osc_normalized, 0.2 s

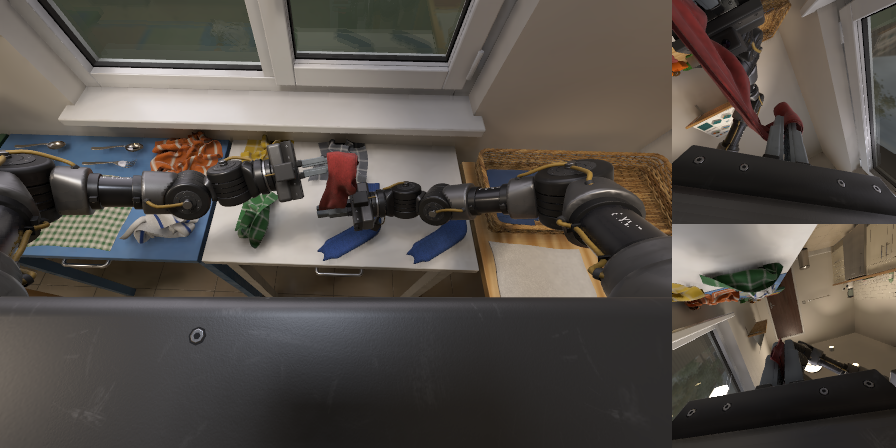R 433 35 946, -11 99 -7, -99 -11 0, 4. L 459 5 1100, 19 -98 7, 79 19 59, 4. Base. Head 0 64. Camera 112 0 1538, 43 0 -90, 0 -100 0

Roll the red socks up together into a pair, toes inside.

[0.002, 0.010, 0.000, 0.000, 0.000, 0.000, 0.92, -0.004, -0.002, -0.012, -0.036, 0.203, -0.010, 0.91, 0.000, 0.000, 0.000, 0.000, 0.000]
